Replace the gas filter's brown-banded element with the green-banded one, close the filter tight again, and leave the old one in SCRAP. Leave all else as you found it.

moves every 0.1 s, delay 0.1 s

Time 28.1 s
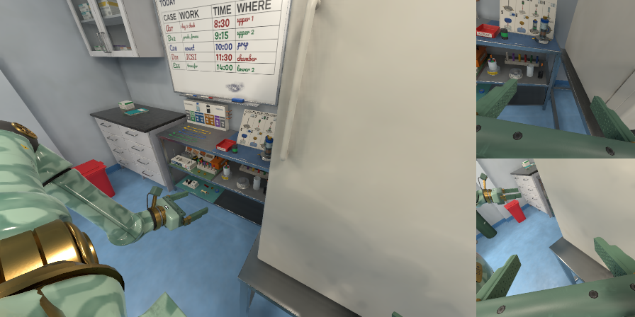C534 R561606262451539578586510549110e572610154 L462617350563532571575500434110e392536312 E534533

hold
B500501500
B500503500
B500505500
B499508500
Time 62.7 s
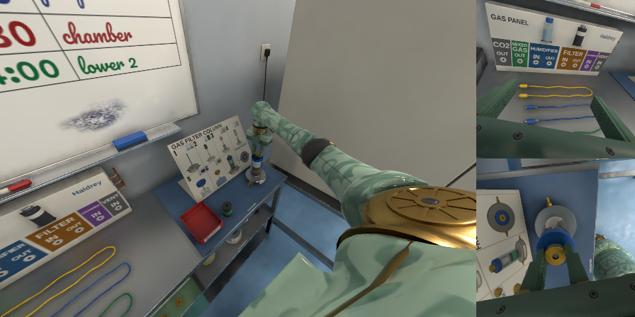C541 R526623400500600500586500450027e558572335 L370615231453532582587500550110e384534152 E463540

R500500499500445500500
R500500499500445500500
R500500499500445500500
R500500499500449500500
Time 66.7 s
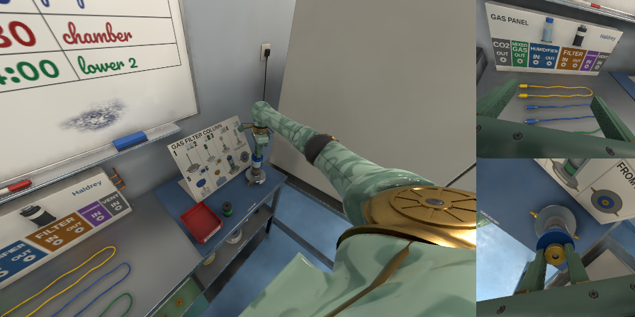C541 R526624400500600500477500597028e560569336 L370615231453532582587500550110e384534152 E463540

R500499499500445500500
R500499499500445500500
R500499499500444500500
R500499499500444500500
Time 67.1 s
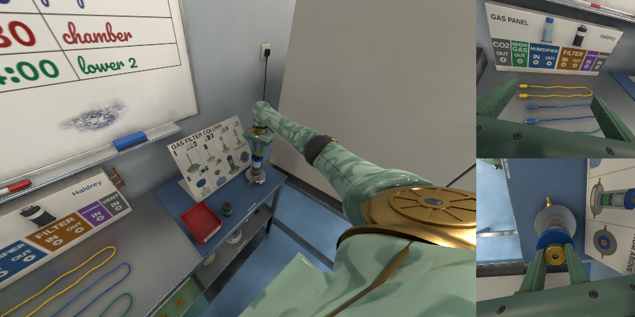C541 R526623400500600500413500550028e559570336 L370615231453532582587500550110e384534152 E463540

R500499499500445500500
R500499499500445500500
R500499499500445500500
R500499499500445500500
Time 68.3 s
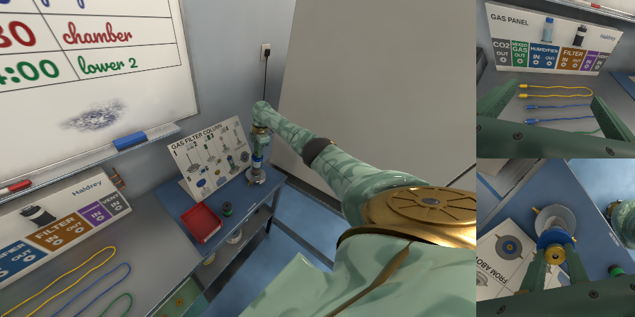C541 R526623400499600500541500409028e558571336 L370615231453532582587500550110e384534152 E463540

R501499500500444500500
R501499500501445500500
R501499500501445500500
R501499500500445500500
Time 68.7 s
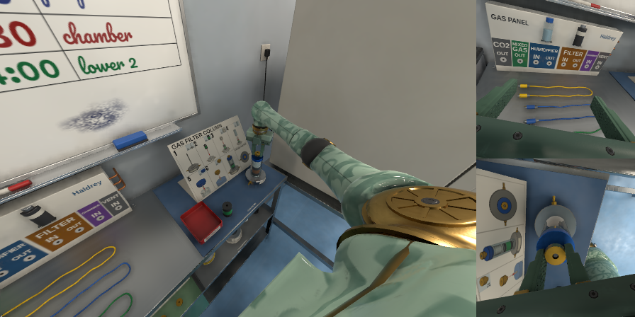C541 R526623400500600500595500469028e558572336 L370615231453532582587500550110e384534152 E463540

R500499500500445500500
R500499500500445500500
R500499500500449500500
R500499500500468500500
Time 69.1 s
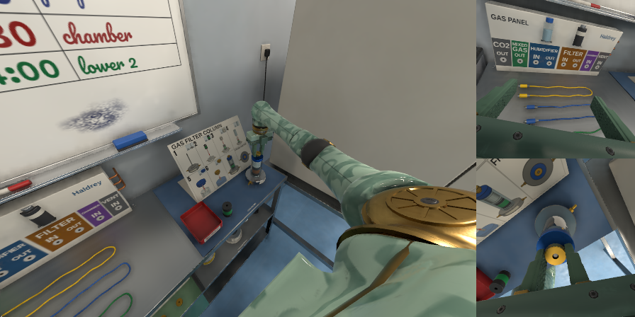C541 R526623400500600500587500550028e558572335 L370615231453532582587500550110e384534152 E463540

hold
R500499500500498500500
hold
hold
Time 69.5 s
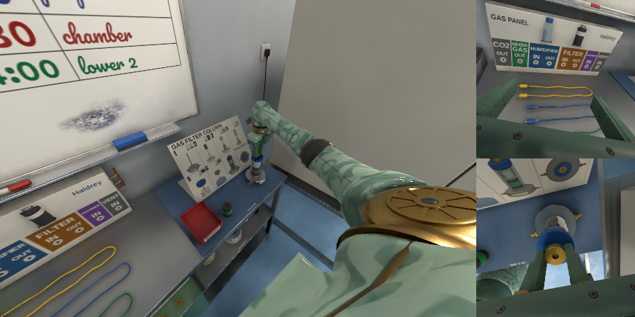C541 R526623400500600500569500572028e557572335 L370615231453532582587500550110e384534152 E463540

R500499500500523500510
R500499500500547500508
R500499500500555500500
R500500499500555500500
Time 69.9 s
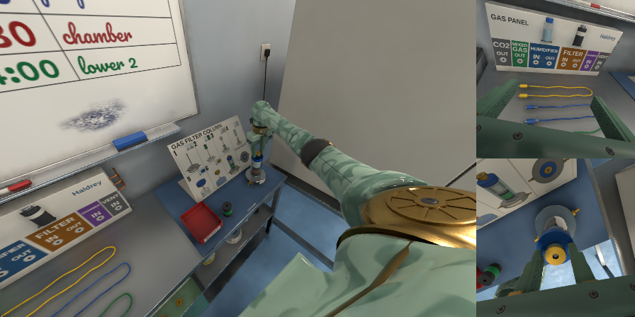C541 R526623400500600500589500545036e557572335 L370615231453532582587500550110e384534152 E463540

R501500499500555500500
R501500500500555500500
R500499500500555500500
R500499500500555500500e503496501
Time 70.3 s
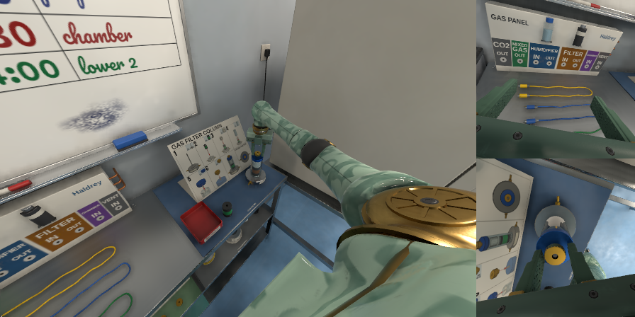C541 R526623400499600500593500464036e558572335 L370615231453532582587500550110e384534152 E463540

R500500499500555500500
R500499499500555500500
R500500500500555500500
R501500500500555500500
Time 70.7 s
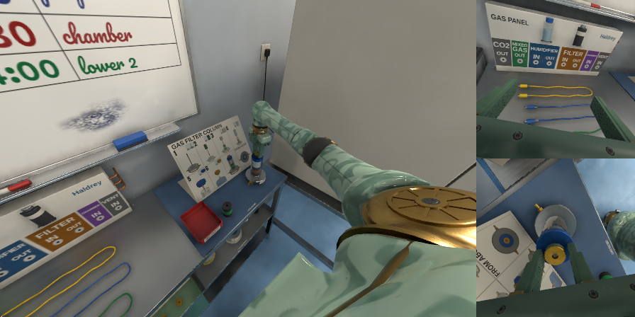C541 R526623400500600500536500407036e559571336 L370615231453532582587500550110e384534152 E463540

R501500499499555500500
R500499499499555500500
R500499500500555500500
R500500500500555500500
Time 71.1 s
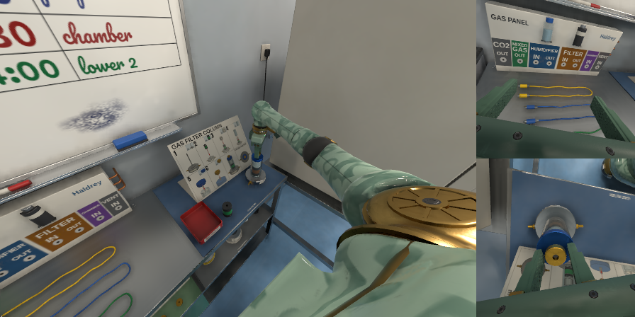C541 R526623400500600500455500411036e559570336 L370615231453532582587500550110e384534152 E463540

R500500500500555500500
R500499500500554500500
R500499499500555500500
R500499499500555500500
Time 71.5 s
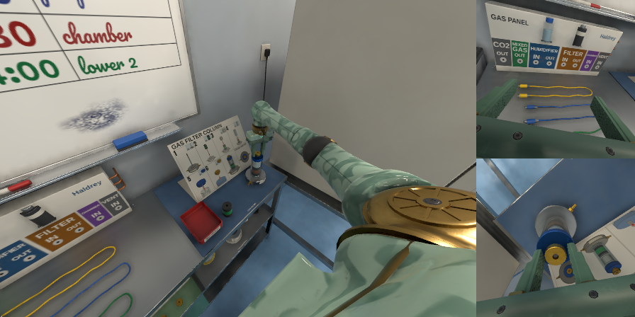C541 R526623400500600500404500473036e559570336 L370615231453532582587500550110e384534152 E463540

R500500500500555500500
R501500500500555501500
R500499500500555500500
R500499500500555500500
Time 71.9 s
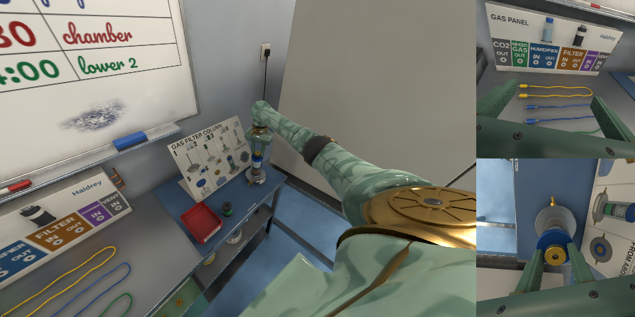C541 R526623400500600500416500554036e559570336 L370615231453532582587500550110e384534152 E463540

R500499500500555500500
R501500499500551500500
R501500499500532500500
R500500500500508500486
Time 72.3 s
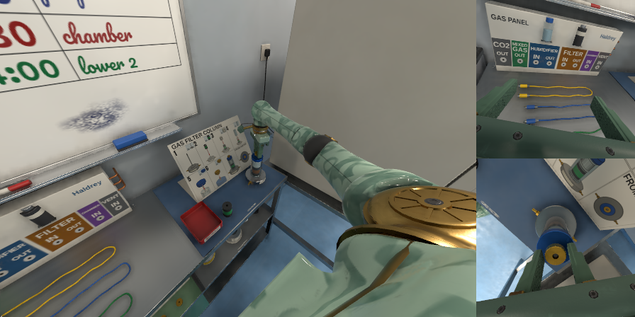C541 R526623400500600500481500598036e559569336 L370615231453532582587500550110e384534152 E463540

R500499500501479500500
R500499500501456500500
R500499499500446500500
R500499499500445500500
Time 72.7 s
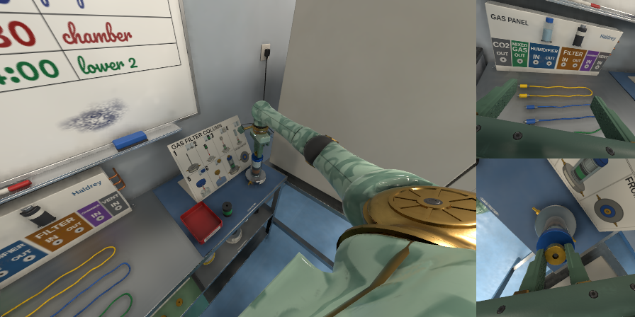C541 R526623400500600500459500591028e559570336 L370615231453532582587500550110e384534152 E463540

R500499499500445500500
R500499499500445500500
R500499499500445500500
R500499499500444500500
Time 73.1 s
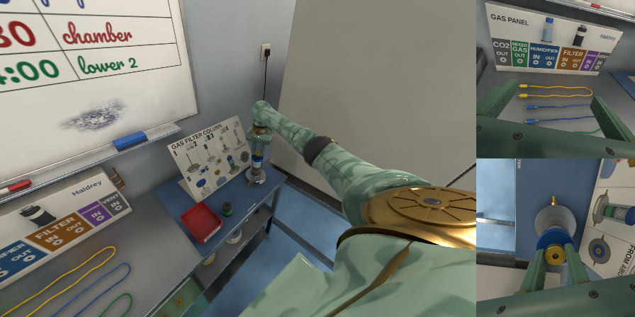C541 R526623400500600500405500531028e559570336 L370615231453532582587500550110e384534152 E463540

R500499499500444500500
R500499499500445500500
R501499499500446500500
R501499499500445500500
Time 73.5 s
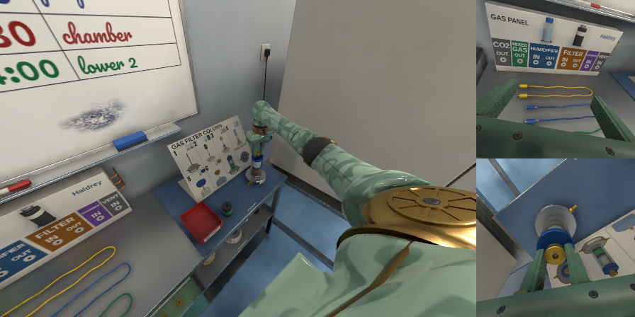C541 R526623400500600500414500450028e559571336 L370615231453532582587500550110e384534152 E463540

R501499499500444500500
R501499499500444500500
R501499499500445500500
R501499499500445500500
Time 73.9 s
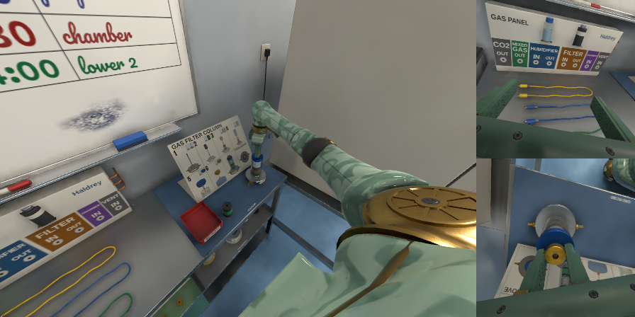C541 R526623400500600500479500402028e558571336 L370615231453532582587500550110e384534152 E463540

R501499499500445500500
R501499499500445500500
R501499500500445500500
R501499500500445500500
